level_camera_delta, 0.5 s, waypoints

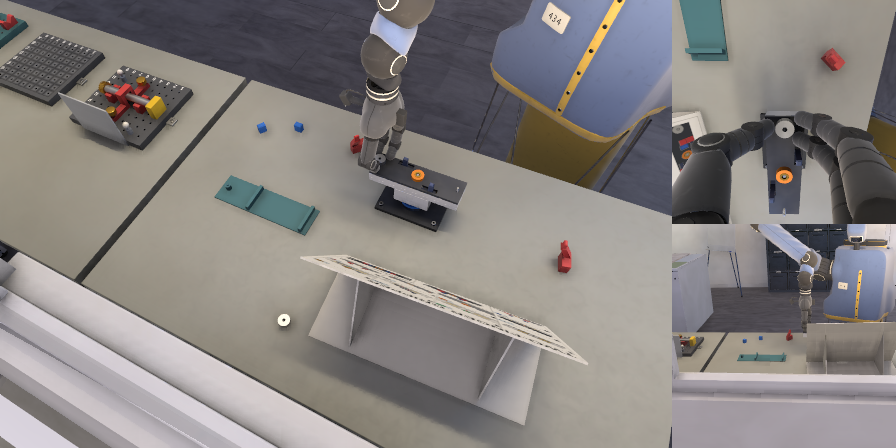R 46 776 640, -1 100 0, 51 1 86, 24, tips 0 -24 176, 15 23 178, -15 23 178. Base. Camera 1746, -5 85 52, 100 6 0

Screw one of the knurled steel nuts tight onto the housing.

R502500500500391500500t500500500i500500500m500500500 B500500500
